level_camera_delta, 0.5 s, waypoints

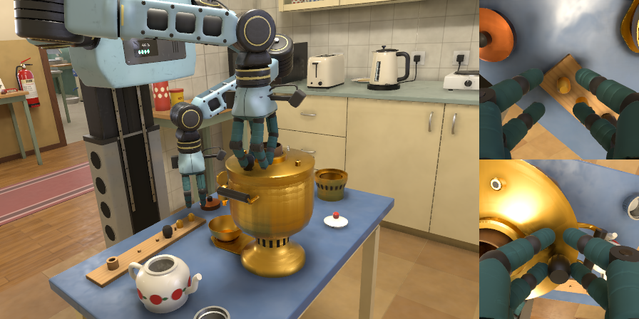R 19 219 636, 0 100 0, -44 0 -90, 6, tips 19 -11 131, 19 11 131, -19 17 130, -19 -18 130. L -142 406 882, 0 100 0, 18 0 -98, 28, tips 19 22 131, 19 -22 131, -19 -22 131, -19 22 131. Base. Camera 476, -2 33 95, 100 6 0

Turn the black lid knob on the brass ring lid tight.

R483500490500626500500t500500500i500500500m500483493r500517493 L500500500500500500499t500500500i500500500m500500500r500500500 B500500500
